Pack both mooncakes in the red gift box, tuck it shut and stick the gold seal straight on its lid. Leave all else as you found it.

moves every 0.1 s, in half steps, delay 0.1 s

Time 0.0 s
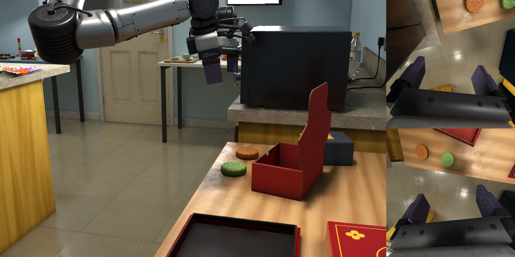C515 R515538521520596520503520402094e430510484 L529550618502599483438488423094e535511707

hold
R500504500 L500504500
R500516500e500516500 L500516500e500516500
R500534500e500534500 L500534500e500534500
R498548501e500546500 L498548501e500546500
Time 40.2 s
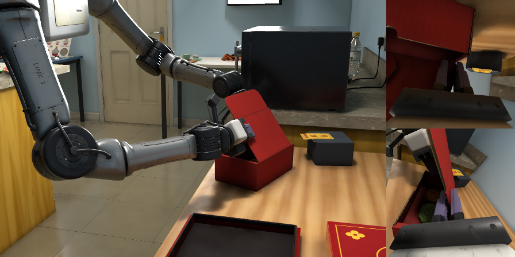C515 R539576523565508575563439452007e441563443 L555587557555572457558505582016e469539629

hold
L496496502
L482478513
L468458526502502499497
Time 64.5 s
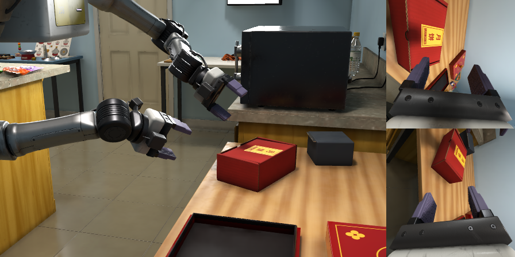C515 R494576500577542547551414494065e377563469 L529561538575557467545418464083e483522633

L450474516
hold
hold
hold
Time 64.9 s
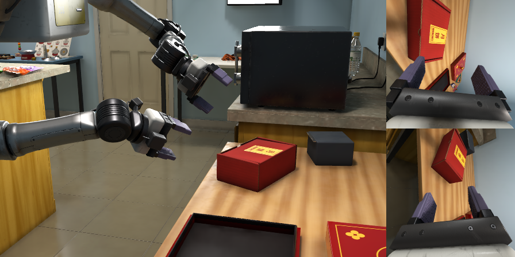C515 R494576500577542547551414494065e377563469 L521557541577558473547420464094e480522635

hold
hold
hold
hold
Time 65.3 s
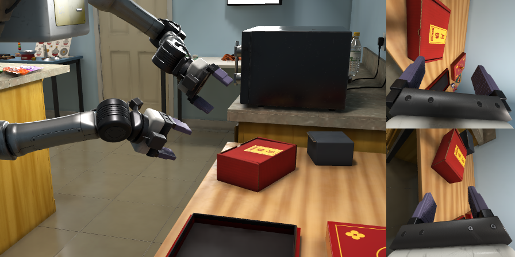C515 R494576500577542547551414494065e377563469 L521557541577558473547420464094e481522635

hold
hold
hold
hold
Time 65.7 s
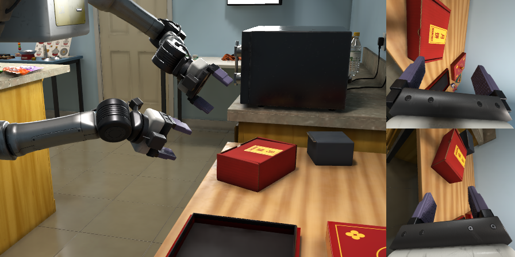C515 R494576500577542547551414494065e377563469 L521557541577558473547420464094e481522635

hold
hold
hold
hold
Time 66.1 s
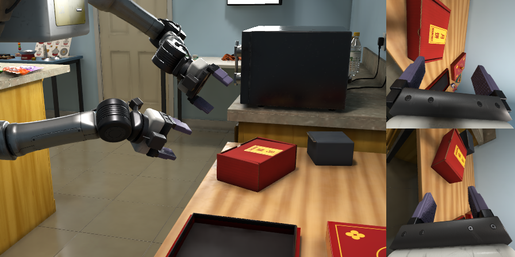C515 R494576500577542547551414494065e377563469 L521557541577558473547420464094e481522635

done
